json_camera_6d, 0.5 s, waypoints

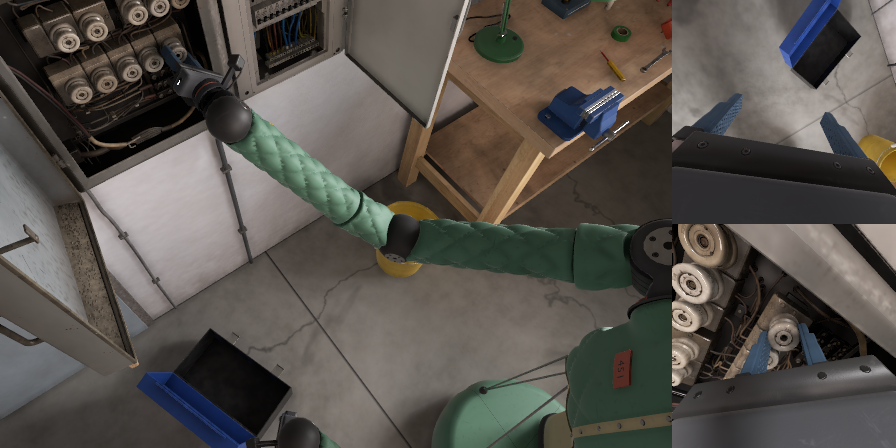R -328 -347 1020, -60 -71 37, 56 -4 83, 39. L -139 539 1205, -30 43 85, 15 -86 49, 110. Camera 2042, 4 -49 -87
{"right": {"position": [-0.328, -0.347, 1.020], "rotation": [0.573, -0.701, -0.425, 0.562, -0.042, 0.826], "gripper": 0.039}, "left": {"position": [-0.139, 0.539, 1.205], "rotation": [-0.943, -0.269, -0.194, 0.145, -0.862, 0.486], "gripper": 0.110}}

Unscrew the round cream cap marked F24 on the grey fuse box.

{"right": {"position": [-0.328, -0.349, 1.020], "rotation": [0.797, -0.451, 0.401, -0.122, 0.531, 0.839], "gripper": 0.054}, "left": {"position": [-0.139, 0.539, 1.205], "rotation": [-0.944, -0.268, -0.194, 0.145, -0.862, 0.486], "gripper": 0.110}}
